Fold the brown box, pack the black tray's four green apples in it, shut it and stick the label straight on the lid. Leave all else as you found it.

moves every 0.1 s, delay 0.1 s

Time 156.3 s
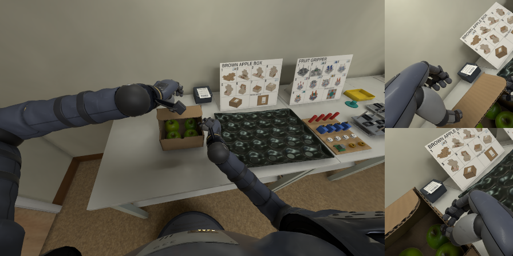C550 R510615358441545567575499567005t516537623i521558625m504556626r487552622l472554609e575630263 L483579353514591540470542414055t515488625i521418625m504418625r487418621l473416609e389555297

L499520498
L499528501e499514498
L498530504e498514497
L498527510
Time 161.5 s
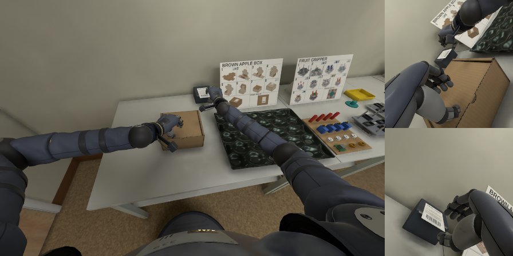C550 R522623420488574566487433573035t515521625i521572626m504572626r487572622l472574609e579602306 L479617350514594530447533422039t515480624i521427626m504426625r487428621l473426609e383565289

L488497516496516505500m500505500
L488498516495516505500t500498500m500504500
L491499513495513503500t500493499i500503499m500501500
L493498509497509502500t500499500i500501500m500501500e514459509
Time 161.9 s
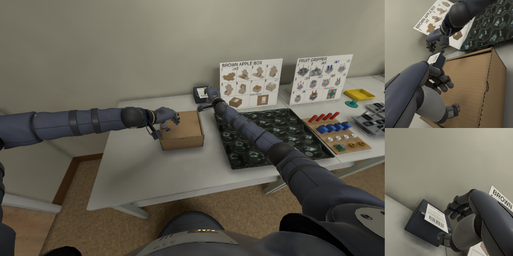C550 R521624421488574566487433573035t515521625i521572626m504572626r487572622l472574609e578602306 L473617357513597521428523435031t515476624i521431625m504430625r487431621l473428609e385547293

L493499507498507503500t500496500i500503500m500501500e515464508
L493499507498507503500t500503501i500499501e513474506
L493499510498507503500i500499500e507492504
L491498513497510504500e496521501
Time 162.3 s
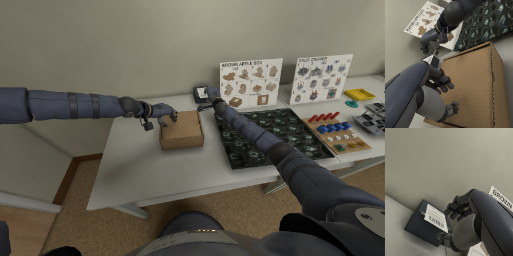C550 R521623421488574566487433573035t515521625i521572626m504572626r487572622l472574609e578602307 L470616360511598516420518443027t515473624i521432626m504431625r487431621l473428609e390537296

L489498514496514504500e494533501
L487499515496516504500e501531505
L488499516496517505500
L489499516495517506500
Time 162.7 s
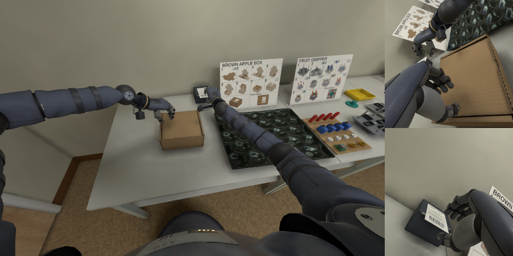C550 R521624421488574566487433573035t515521625i521572626m504572626r487572622l472574609e579602306 L465616367507599508409510460029t515475625i521431625m504432625r487431621l473428609e391550298

L489498516496516505500
L490498513497513504500
L491499510497510504500
L495500505498506503500
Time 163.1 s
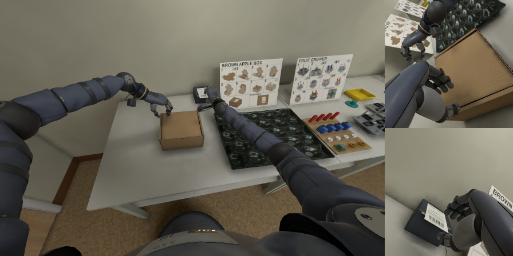C550 R521624421488574566487433573035t515521625i521572626m504572626r487572622l472574609e578602306 L460615373502600501402502481029t515475625i521431625m504432625r487431621l473428609e399553303

L499500502
hold
hold
R499512507
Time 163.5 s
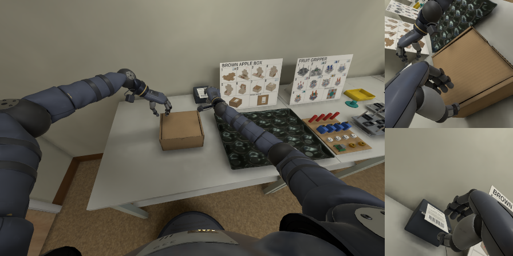C550 R521624421488574566487433573035t515521625i521572626m504572626r487572622l472574609e578602306 L459615374500600500401500485029t515475625i521431625m504432625r487431621l473428609e400554304

R498522514500501499500
R497520520 L500500500
R496510525t500506500i500495500m500495500r500495500l500496500
R495503525i500494500m500494500r500494500l500495500
